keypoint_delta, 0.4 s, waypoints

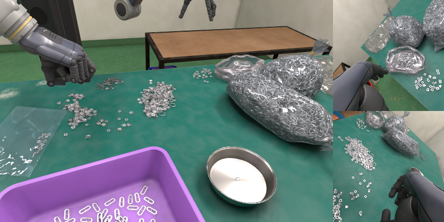R -204 271 434, 0 100 0, 97 0 24, 14, tips 17 26 106, 17 66 108, 6 43 74, -10 40 66, -21 39 60. L 125 228 905, 0 100 0, -99 0 12, 96, tips 15 12 123, 21 -106 124, 4 -106 125, -13 -107 122, -28 -104 102. Camera 438, 2 61 79, 100 -4 0

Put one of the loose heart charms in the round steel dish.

R497550524506501496493501506t500503499i500498500m500500501r500501500l500500499 L501497508499500500499500500
